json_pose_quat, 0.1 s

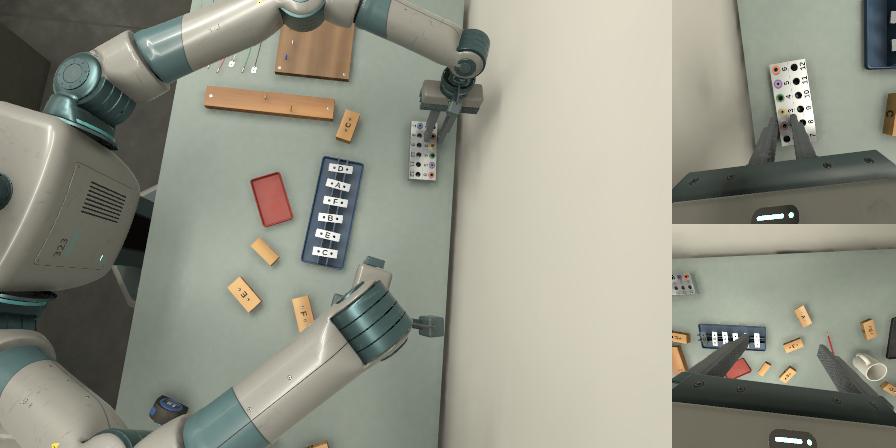R 664 -6 1085, 0 0 -100, 0 -100 0, 128. L 752 455 837, 6 -26 -96, -98 -21 0, 24. Base. Camera 613 16 1779, -4 16 -99, 96 29 1
{"right": {"position": [0.664, -0.006, 1.085], "rotation": [0.001, 1.000, 0.000, -0.001], "gripper": 0.128}, "left": {"position": [0.752, 0.455, 0.837], "rotation": [0.083, 0.770, -0.624, 0.104], "gripper": 0.024}, "base": [0.000, 0.000, 0.000]}

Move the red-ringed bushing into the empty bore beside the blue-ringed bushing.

{"right": {"rotation": [0.000, 1.000, 0.000, -0.001]}, "left": {"position": [0.752, 0.456, 0.836], "gripper": 0.009}}
